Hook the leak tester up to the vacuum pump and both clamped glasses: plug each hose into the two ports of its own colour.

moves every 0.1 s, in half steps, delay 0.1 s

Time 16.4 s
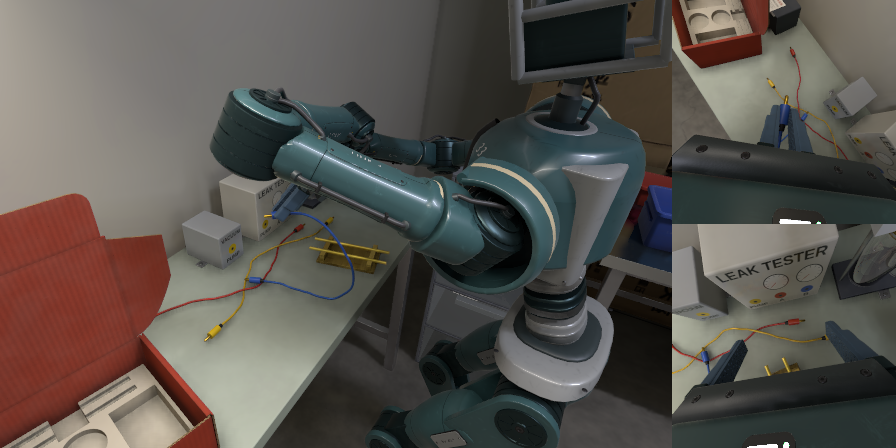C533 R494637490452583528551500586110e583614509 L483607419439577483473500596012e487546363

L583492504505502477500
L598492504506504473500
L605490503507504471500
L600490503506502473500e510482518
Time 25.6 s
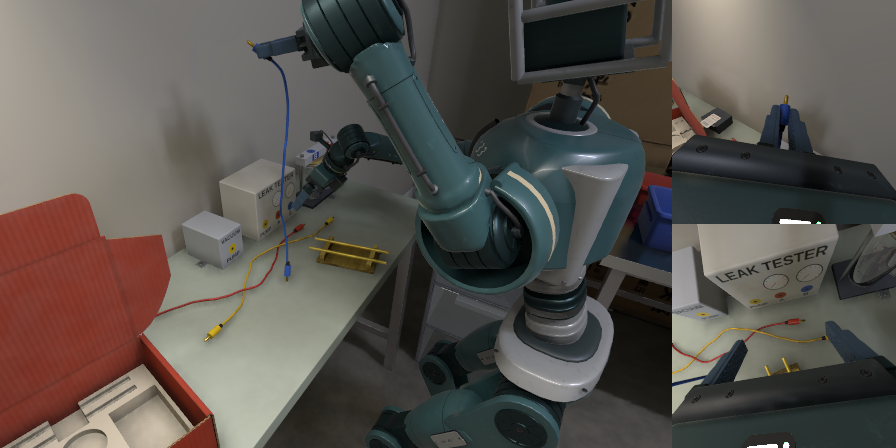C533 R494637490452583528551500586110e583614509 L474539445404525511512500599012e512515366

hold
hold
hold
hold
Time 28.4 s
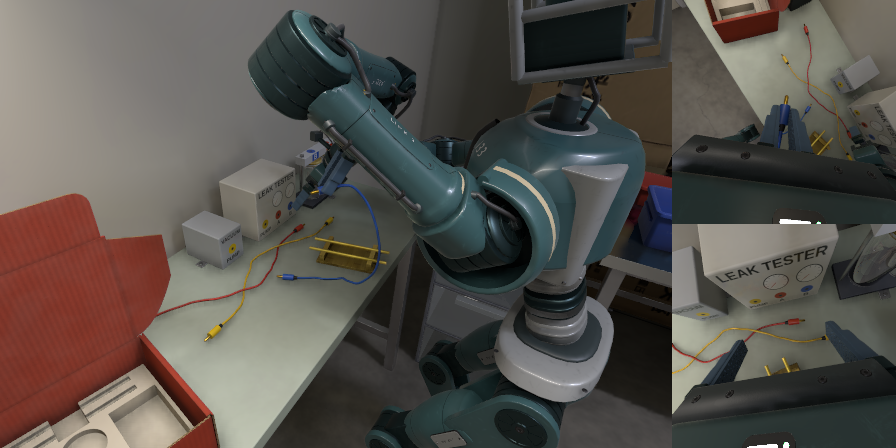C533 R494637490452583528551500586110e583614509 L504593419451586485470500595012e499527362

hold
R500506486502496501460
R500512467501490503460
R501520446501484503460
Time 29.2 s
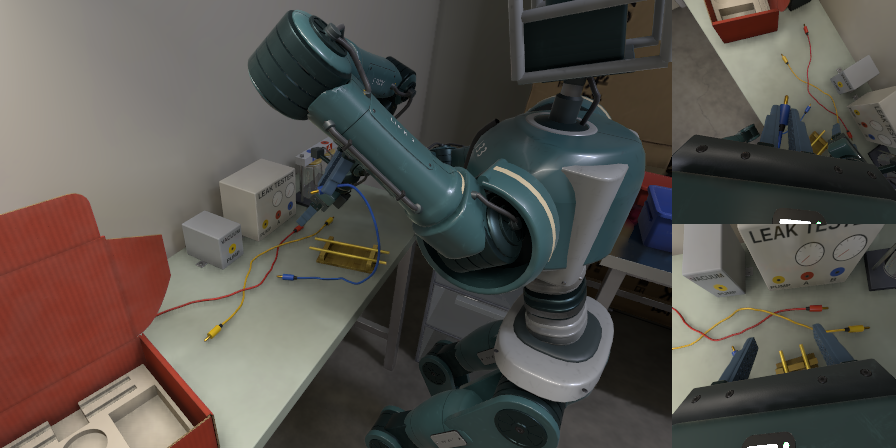C533 R494642474445581521537500593073e583619505 L504593419451586485470500596012e499527362

R504536410503474507467
R504534412501474506500
R503528421501478506500
R501522439501482503500
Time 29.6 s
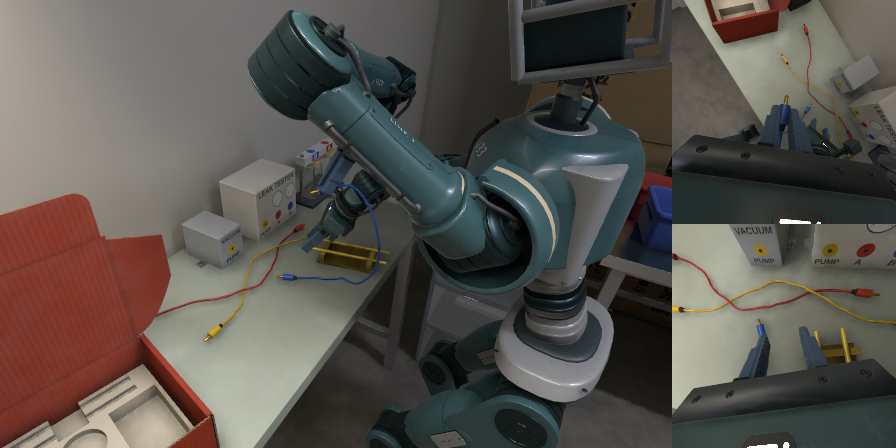C533 R495650454438578511518500598037e581624500 L504593419451586485470500596012e499527362

R502516461501488503500
R501508479
hold
R500500500
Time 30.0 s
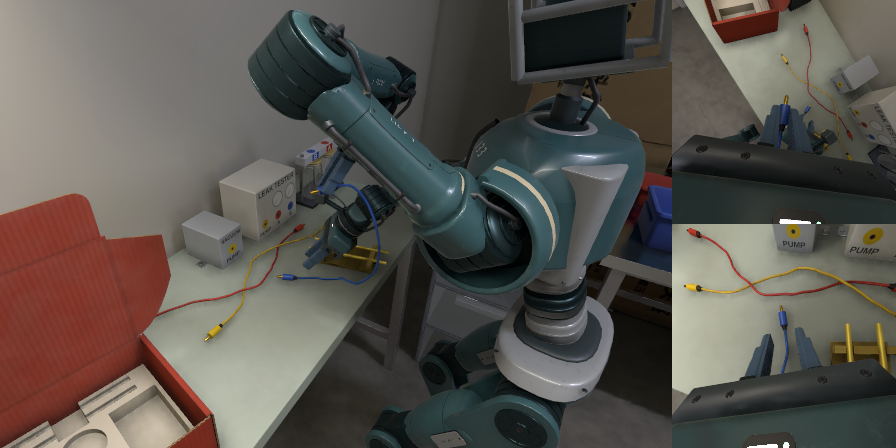C533 R495654445436576506509500600031e580626496 L504593419451586485470500596012e499527362

hold
R499502502500498500500
R489508502
R477518502
R463530502
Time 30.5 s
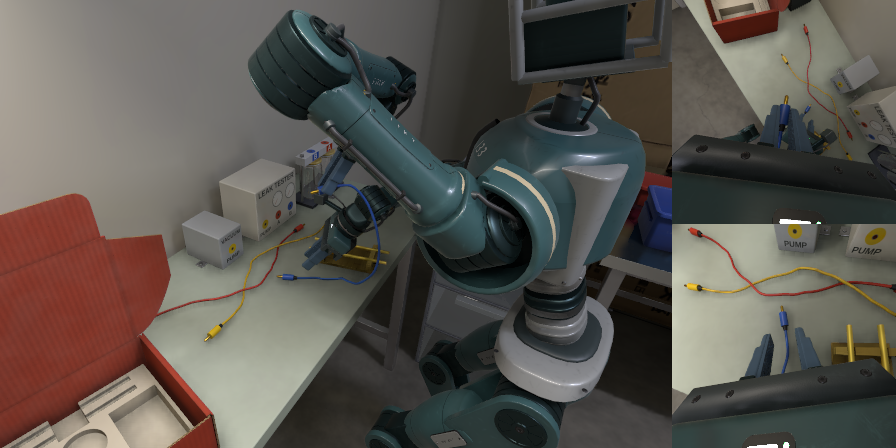C533 R494655445436576505508500600031e580626496 L504593419451586485470500596012e499527362

R456538502498500499500
R462542504
R473538502
R484534502e497502493
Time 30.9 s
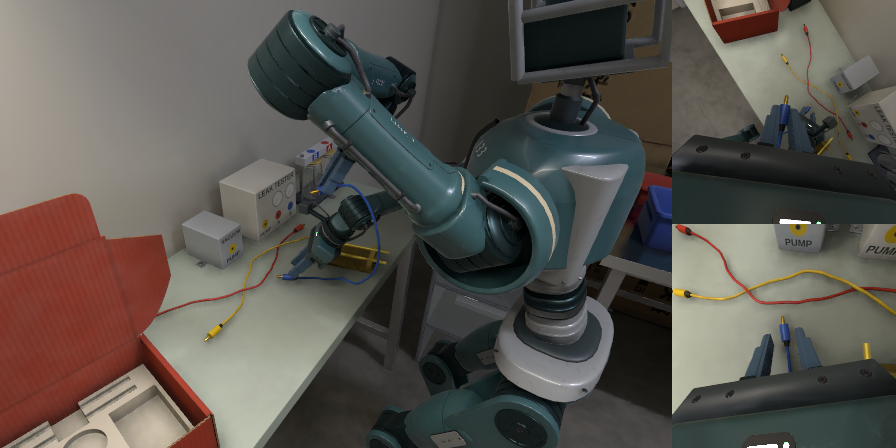C533 R486662446436577505508500600031e578626492 L504593419451586485470500596012e499527362

R493526500e497496501
R497514501
hold
hold
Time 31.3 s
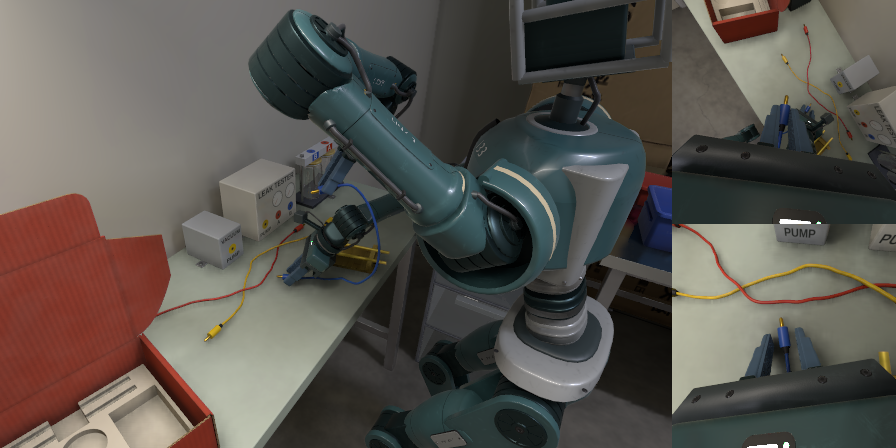C533 R484667446436577505508500600031e577626491 L504593419451586485470500596012e499527362

R500506500500500500469
hold
hold
hold
hold
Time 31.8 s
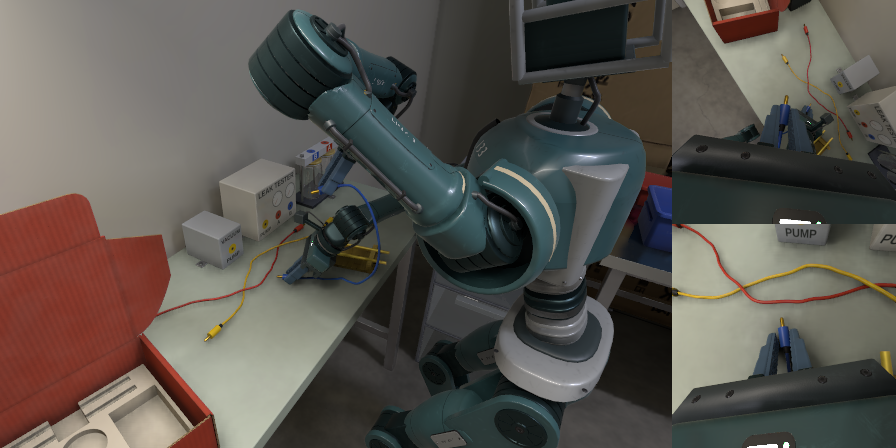C533 R484667445436576505508500600014e577626491 L504593419451586485470500596012e499527362

hold
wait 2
R503488502
R507466504501500498500
R506438513506494499500
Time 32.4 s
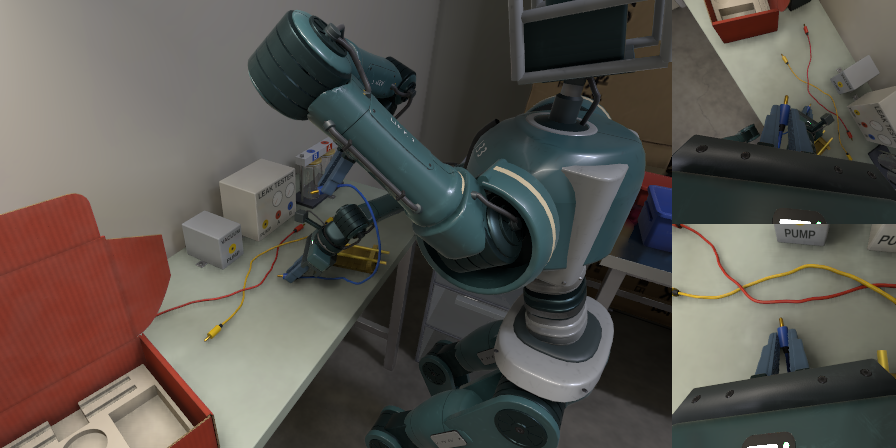C533 R484665446436577505508500600013e577626491 L504593419451586485470500596012e499527362

R503426528512488496500
R494430551518482495500
R485442564522478492500
R483450567524476492500
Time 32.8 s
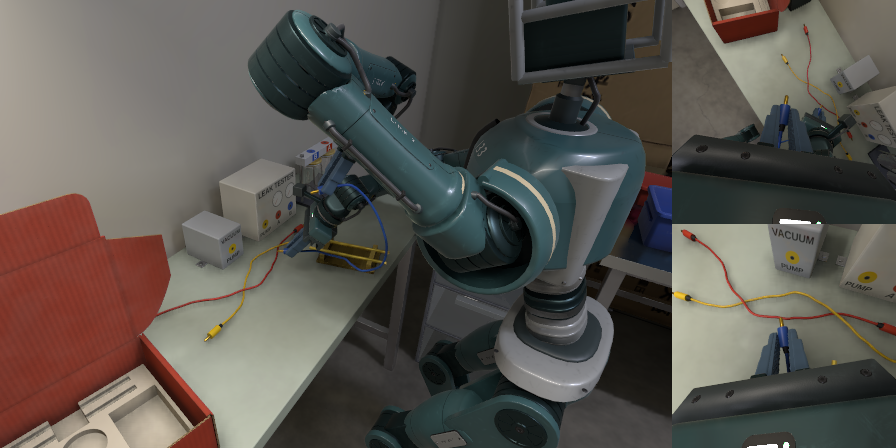C533 R484649456438578507495488599013e575615500 L504593419451586485470500596012e499527362

R485452564524474492500
R490456560525474490500
R493460555525474490500
R496462550524474492500
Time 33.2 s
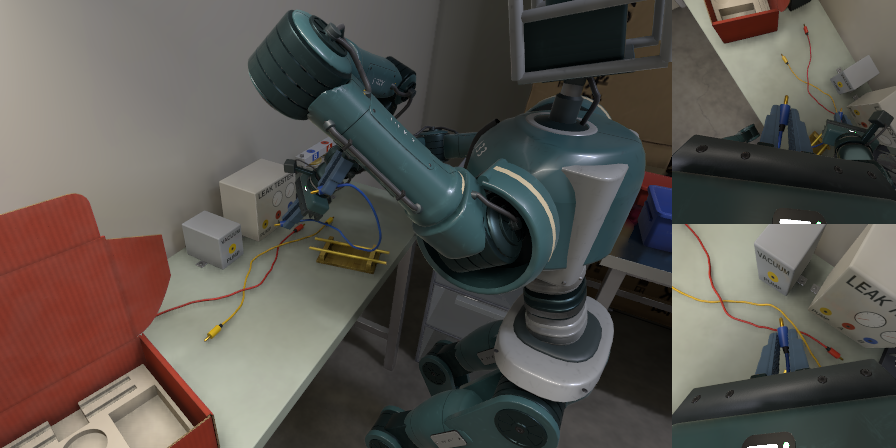C533 R481641467441581509477472593013e574606505 L504593419451586485470500596012e499527362

R497462548524474492500
R498464547526474493500
R500466545526474493500
R500466545524474492500
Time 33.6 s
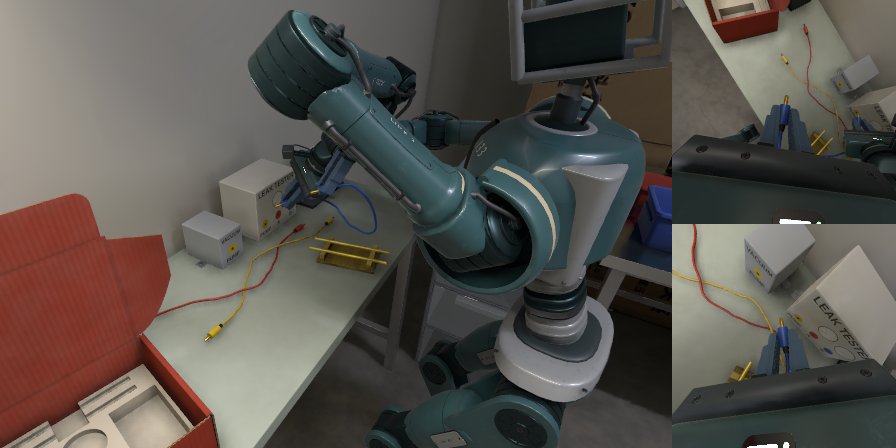C533 R481632478444581514458457580013e574597510 L504593419451586485470500596012e499527362

R501466546524476492500
R502464544524474492500
R502464542524474492500
R502466542524474492500
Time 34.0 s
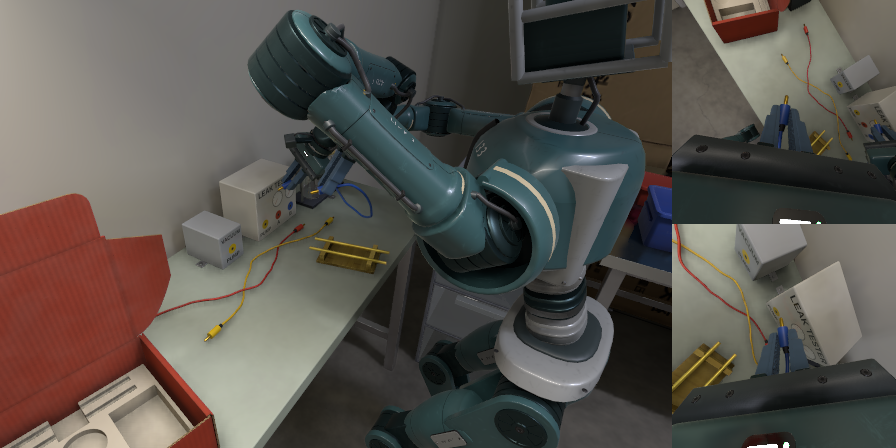C533 R481625487446582518441447561013e576589513 L504593419451586485470500596012e499527362

R502468542527474491500 L499500502
R503470543526474493500 L497506515500504500500
R503470540524474492500 L492514531502510501500
R503470540524474492500 L487524549503516502500e495504533
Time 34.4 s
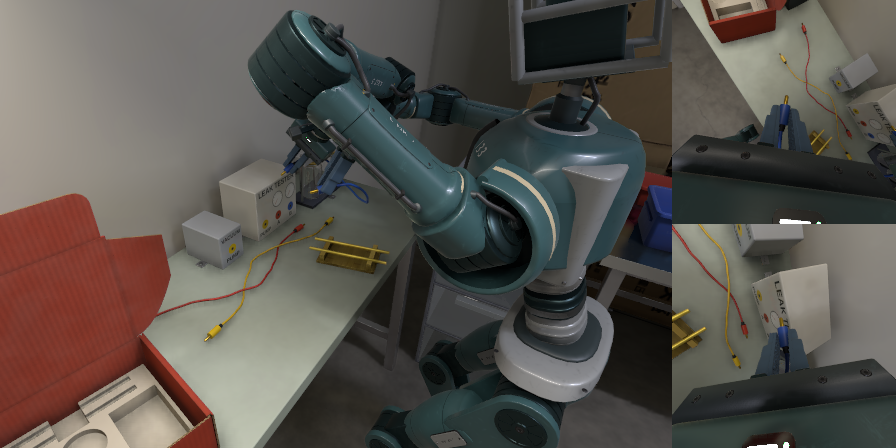C533 R482618496446581523428441537013e578583516 L504593421450586486472500596012e499527363

R502472542524476492500 L483532563505522503500e495508542
R503474543524474492500 L484538573507524504500
R504476541524474492500 L484544576508526503500
R506478539526474493500 L486550577508524503500
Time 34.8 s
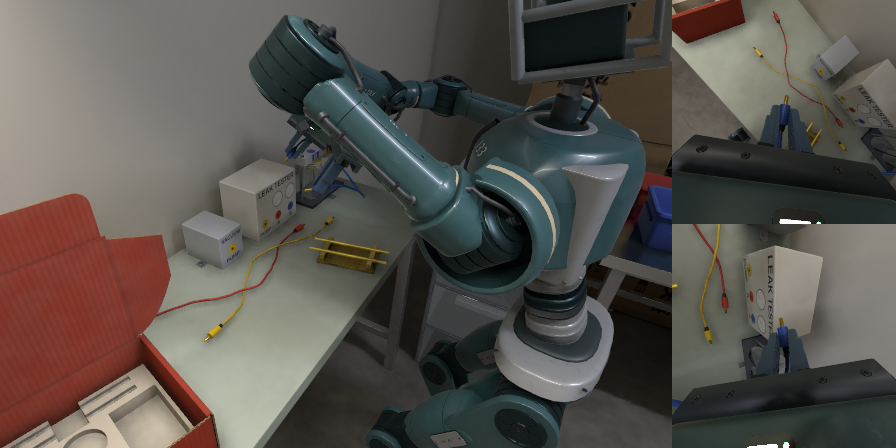C533 R482612505446580528420442512013e580577518 L500601435446584497488496599012e498529372

R504480538526474493500 L487554575507524504500
R504484538524474492500 L490558574507524504500
R504486538524474492500 L490560570508524503500
R504488538525474490500 L493562569508522503500e495534552
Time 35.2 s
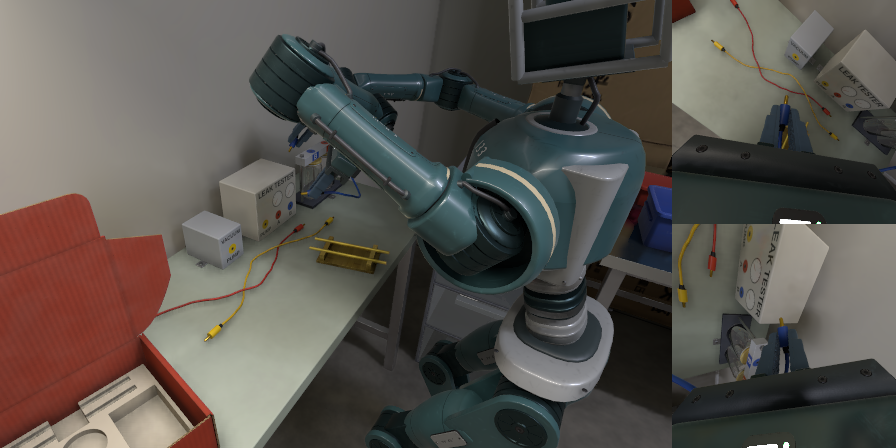C533 R483607515444577533417448481013e585573520 L497615453445582512508491599012e494538387

R506490539525474490500 L495564571508520503500e499536554
R507492538524474492500 L498562570505520503500e501540553
R507496538526474493500 L499562571505520503500e502544552
R508500536526476493500 L501558572506520502500e503546550
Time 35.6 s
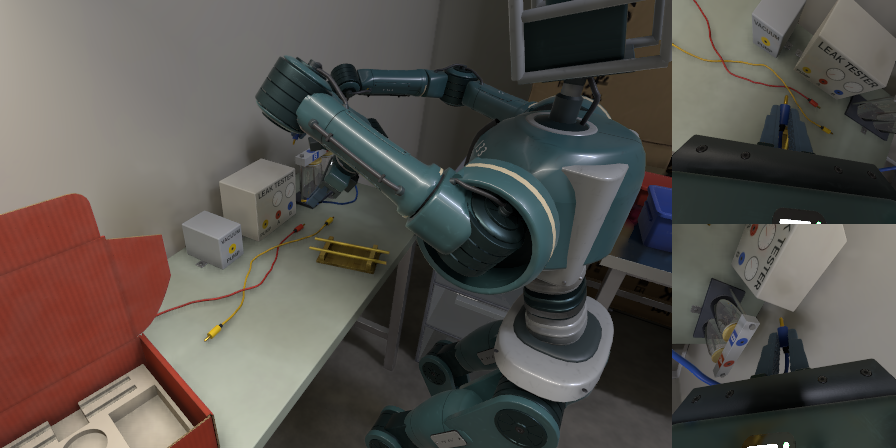C533 R484606522443574536419458459013e587572522 L496627466445581522521488597012e495544396

R506502535524474492500 L503558573508520503500e505548548
R506504535524474492500 L503558573508520503500e509550549
R508506536524474492500 L504560574505520503500
R509508534524474492500 L503556573505518503500
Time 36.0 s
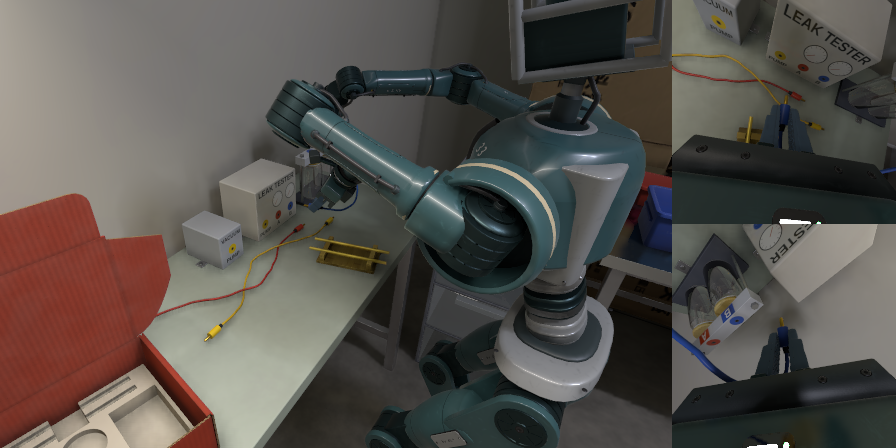C533 R486606530440570538427472437013e592571524 L496639482447578533535485592012e496555407

R509508534524474492500 L499554571506516502500
R506506535524474492500 L493548567504514500500
R508508536524474492500 L488544563503512502500
R512518541523476494500 L483538556
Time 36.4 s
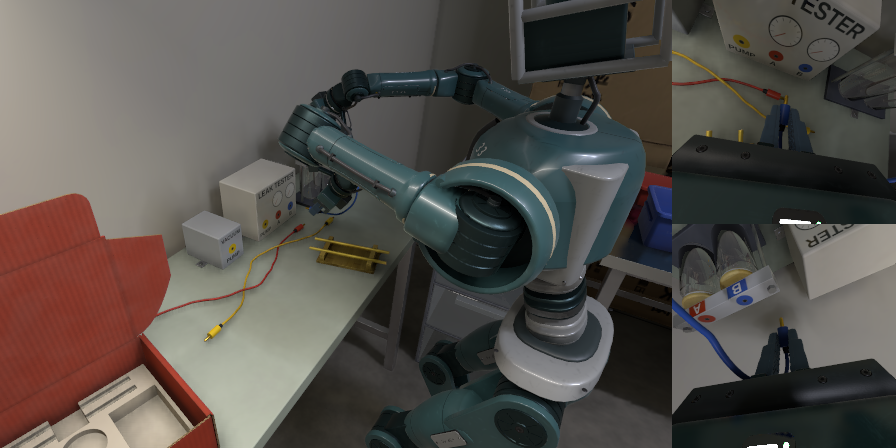C533 R487608538437567539440490420013e596571526 L495651497450576541546483587012e499566415

R517530544520480494500 L479532551502504501500
R517534540512488496500 L478524541e509548513
R515530529 L480518530
R507518514 L487510516
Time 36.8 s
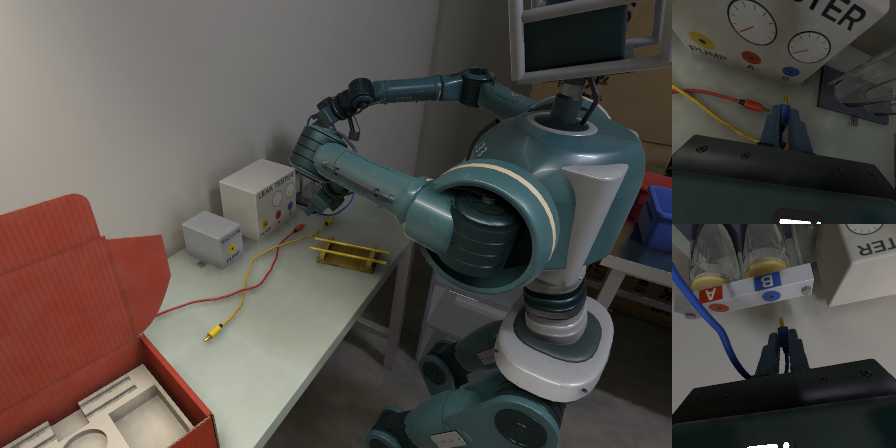C533 R491614546434564539450502413013e601574529 L491657507451576543549483586012e502577421

R504504505500500500500
hold
hold
R498500499
hold
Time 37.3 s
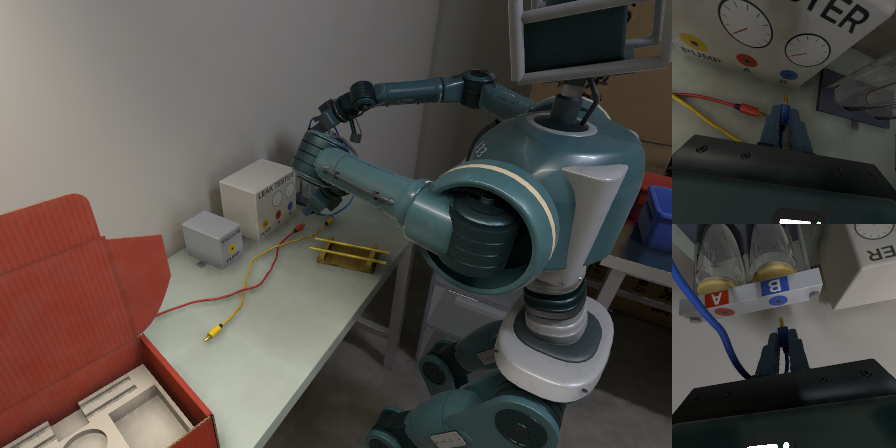C533 R492615547434564539451502413013e603575529 L490658508451576543549483586012e503579421

hold
R504514498 L485500505502502501500
R507526497 L471500512502504501500
R507532497 L467500514500506500500
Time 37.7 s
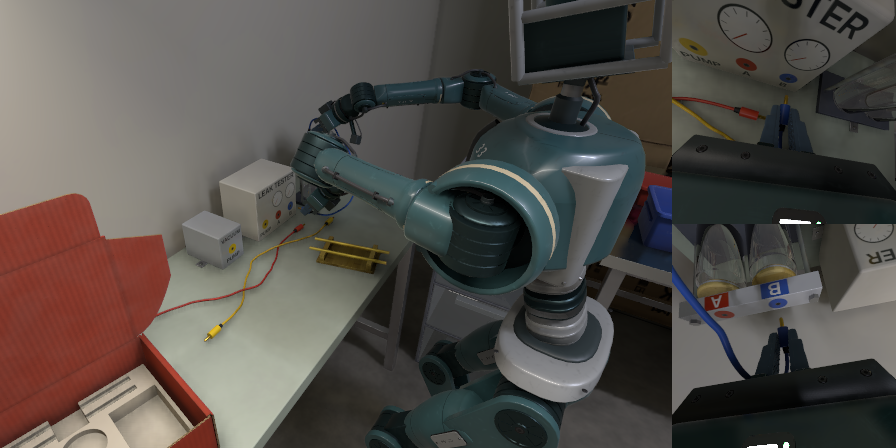C533 R492617547434564539450502413013e603575529 L488658509451575544550483585012e503579421

R504526498 L471498515
R501522498 L475500513
R500520500 L482500510502500501500
R500514500 L490500505
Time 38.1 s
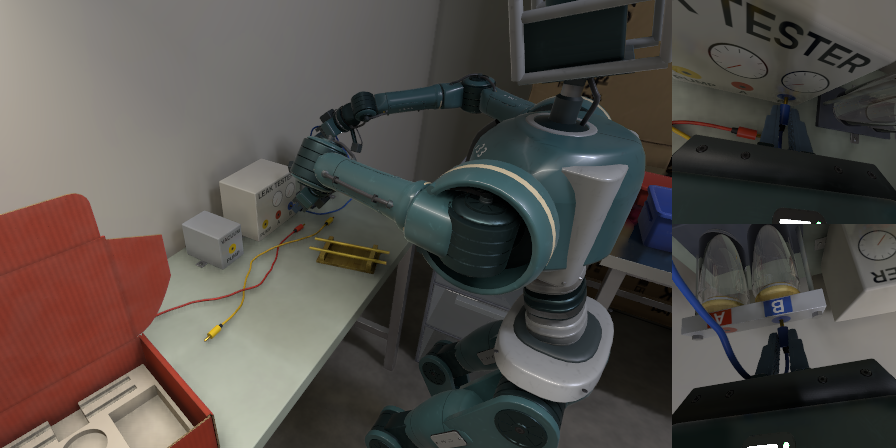C533 R493622547434564539450502413013e603578530 L482658512452575545552483584012e503582421

hold
R500512500499500497500
L492500505
hold
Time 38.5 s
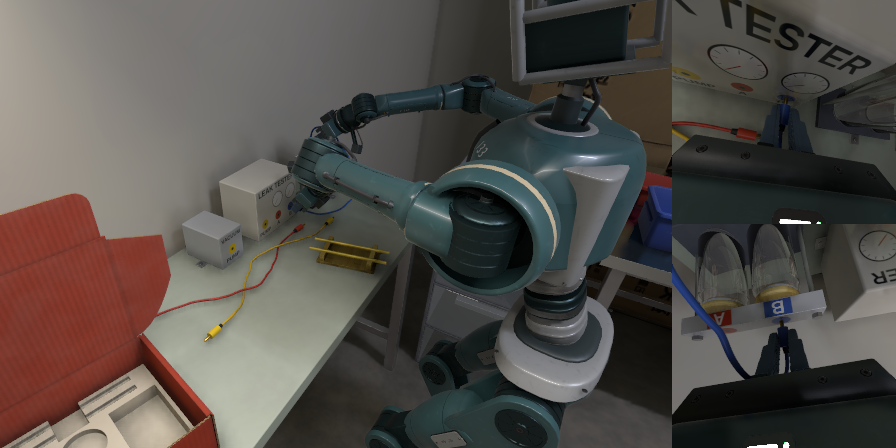C533 R493622547433563540450502413013e603579530 L482658512452575545552483584012e503582421

R500514500 L490500505
R499522502498500496500 L483500508
R499532502497500493500 L474500511502498504500
R498542503494500491500 L465500513
R498550503495500490500 L461500513503498507500
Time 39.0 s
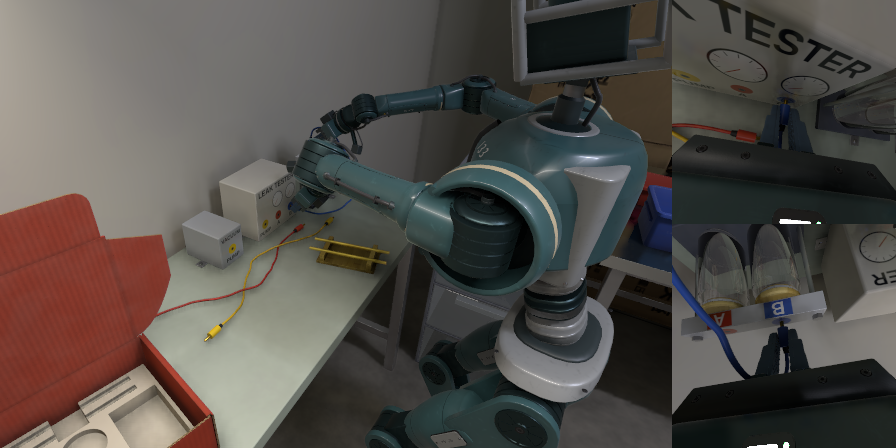C533 R493623547434563540451503413013e603579529 L481658512452575545551483584012e503583421

R500556504495500490500 L451500516505496508500
R500564504493500488500 L445500519
R500566504 L446500517503496509500
R500562504 L453500515503496509500
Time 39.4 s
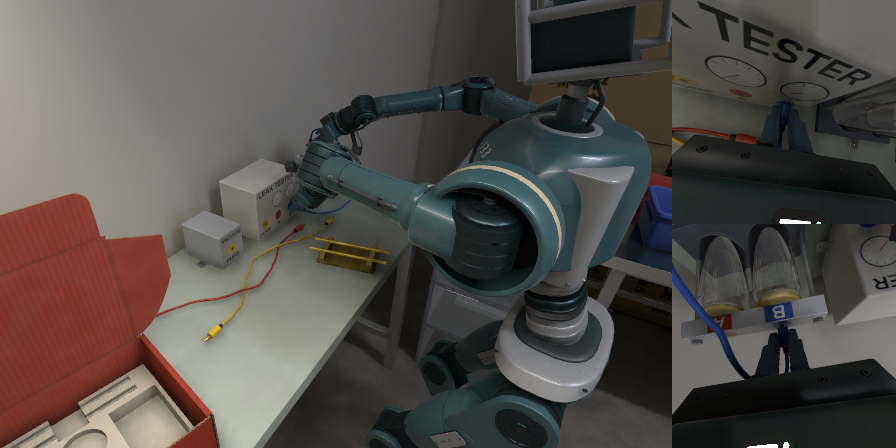C533 R493624547434564539451503413013e602580529 L480658513452575545551482584012e504584422

R500544504495500492500 L467500510503498507500
R499524502498500496500 L482500505501500503500
R500510500499500497500 L494500501500500500500
R498498499500500500500 L503500499499502497500
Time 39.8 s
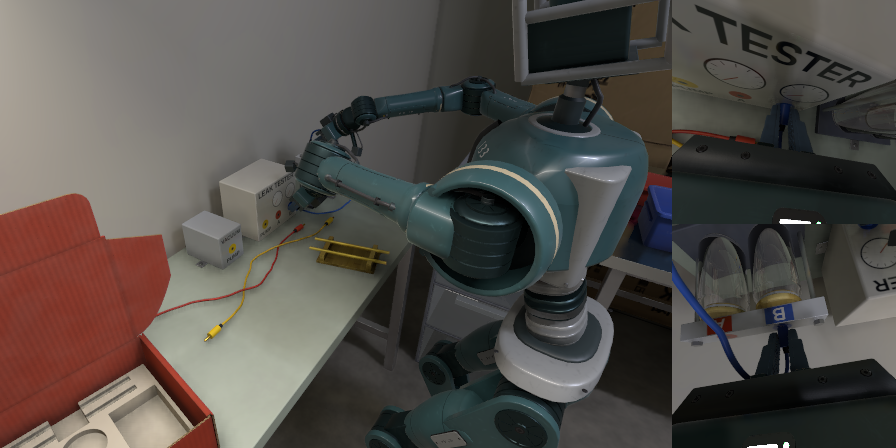C533 R493625547434564539451502413013e603580530 L480658513451575545552483584012e503583421

R498494499 L506500499
hold
hold
R497508501498500499500 L492500502500500500500
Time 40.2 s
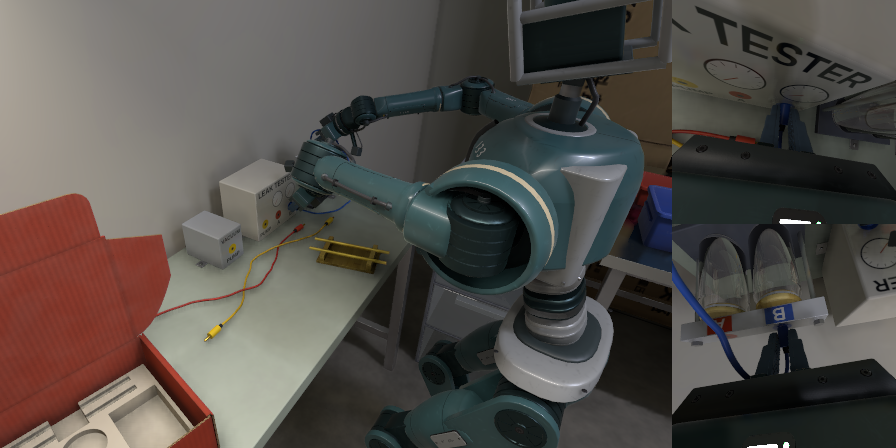C533 R493625547434564539451503413013e603579530 L480658513452575545552483584012e503583421

R499518502498500496518 L485500505501498503518
R499514502499500497500 L489500502501500503500
R499500502502500501500 L499502497500500500500e498494499
R500492500 L497504493498500499500e499490497
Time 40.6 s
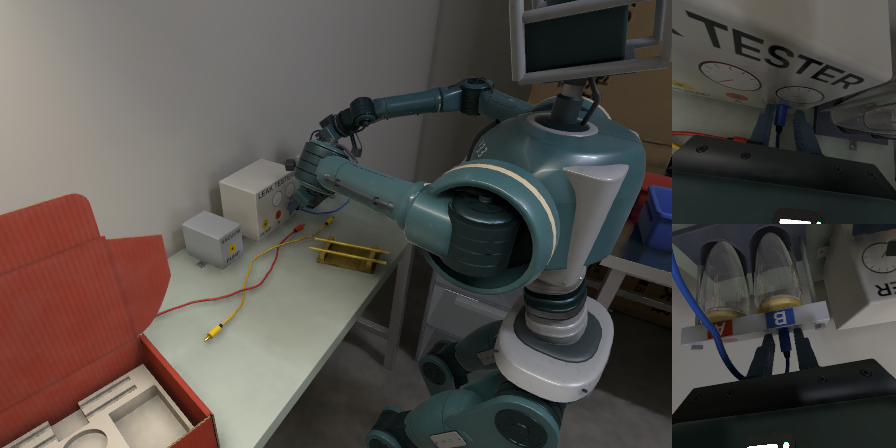C533 R493626547435565539451503413031e603580529 L479658514451574546552483584030e504584422

L500502496
L502500501500500500500
hold
L500500500
